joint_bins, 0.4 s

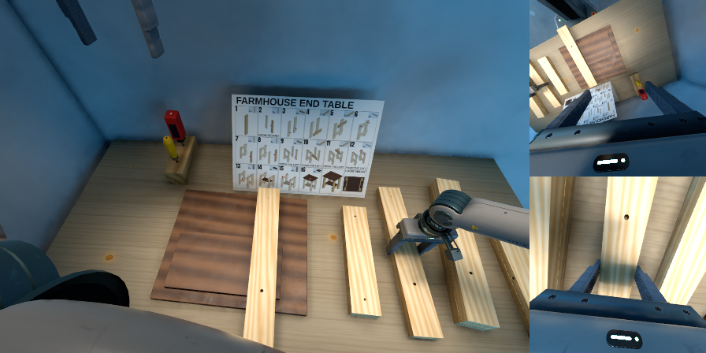R joints 69 44 -109 95 -112 59 -135, 545 -286 24, 0 -1 -100, -26 97 -1, 74. L joints 124 66 -92 111 115 -111 50, 470 399 589, 0 0 -100, 0 100 0, 128. Torso joints 805. Base. Head 19 53. Camera 127 24 802, 57 19 -80, 32 -95 0

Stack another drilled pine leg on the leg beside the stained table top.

134 145 125 164 117 137 147 128 128 128 128 128 128 128 128 255 128 128 128 128 128 128
